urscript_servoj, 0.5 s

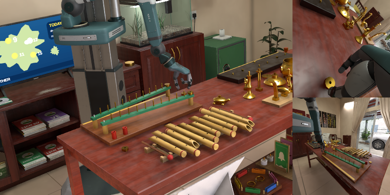R joints -98 67 105 -29 0, -30 518 828, 0 0 -100, -14 99 0, 23, tips 15 20 124, 15 73 125, 6 43 74. Torso joints 801. Base. Camera 1891 1069 1551, -87 -34 -36, -33 94 -10
servoj([-1.7138, 1.1672, 1.8388, -0.5090, -0.0013])
rq_move(194)
set_thumb([0.015, 0.020, 0.124])
set_index([0.015, 0.073, 0.125])
set_middle([0.006, 0.043, 0.074])
set_torso([0.801])
set_base([0.000, 0.000, 0.0000])

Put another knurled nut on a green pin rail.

servoj([-1.7135, 1.2464, 1.7800, -0.5296, -0.0015])
set_base([0.000, 0.000, 0.0003])
